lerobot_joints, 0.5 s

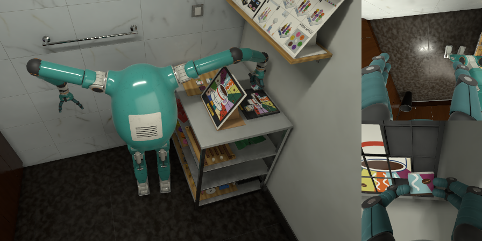R joints 60 113 -106 57 -38 64 109, 159 -801 912, -5 -1 -100, 97 22 -6, 40, tips 0 -30 130, 12 28 131, -12 28 131. L joints 40 117 -78 121 -88 36 -74, 223 520 812, 0 0 -100, 0 -100 0, 126, tips 0 75 145, 12 -74 147, -12 -74 147. Torso joints 468. Base. Camera -1231 -33 2109, 68 -11 -72, -15 -99 1
{"right_j1.pos": 60.3, "right_j2.pos": 113.1, "right_j3.pos": -106.1, "right_j4.pos": 56.6, "right_j5.pos": -38.5, "right_j6.pos": 63.7, "right_j7.pos": 108.8, "right_grip.pos": 32, "right_thumb_x.pos": 0.0, "right_thumb_y.pos": -29.9, "right_thumb_z.pos": 130.3, "right_index_x.pos": 11.5, "right_index_y.pos": 27.8, "right_index_z.pos": 131.0, "right_middle_x.pos": -11.5, "right_middle_y.pos": 27.7, "right_middle_z.pos": 131.1, "left_j1.pos": 39.7, "left_j2.pos": 117.2, "left_j3.pos": -77.9, "left_j4.pos": 120.8, "left_j5.pos": -87.5, "left_j6.pos": 36.2, "left_j7.pos": -73.6, "left_grip.pos": 100, "left_thumb_x.pos": 0.0, "left_thumb_y.pos": 75.1, "left_thumb_z.pos": 145.5, "left_index_x.pos": 11.5, "left_index_y.pos": -74.1, "left_index_z.pos": 146.5, "left_middle_x.pos": -11.5, "left_middle_y.pos": -74.1, "left_middle_z.pos": 146.5, "t1.pos": 467.8, "forward.pos": 0.0, "left.pos": 0.0, "turn_left.pos": 0.0}

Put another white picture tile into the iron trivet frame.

{"right_j1.pos": 51.7, "right_j2.pos": 107.3, "right_j3.pos": -114.3, "right_j4.pos": 43.6, "right_j5.pos": -20.6, "right_j6.pos": 65.0, "right_j7.pos": 98.6, "right_grip.pos": 20, "right_thumb_x.pos": 0.0, "right_thumb_y.pos": -19.0, "right_thumb_z.pos": 126.1, "right_index_x.pos": 11.5, "right_index_y.pos": 19.8, "right_index_z.pos": 128.0, "right_middle_x.pos": -11.5, "right_middle_y.pos": 17.7, "right_middle_z.pos": 127.2, "left_j1.pos": 39.7, "left_j2.pos": 117.2, "left_j3.pos": -77.8, "left_j4.pos": 120.8, "left_j5.pos": -87.6, "left_j6.pos": 36.2, "left_j7.pos": -73.6, "left_grip.pos": 100, "left_thumb_x.pos": 0.0, "left_thumb_y.pos": 75.1, "left_thumb_z.pos": 145.4, "left_index_x.pos": 11.5, "left_index_y.pos": -74.1, "left_index_z.pos": 146.5, "left_middle_x.pos": -11.5, "left_middle_y.pos": -74.1, "left_middle_z.pos": 146.5, "t1.pos": 467.8, "forward.pos": -0.1, "left.pos": 0.0, "turn_left.pos": 0.0}
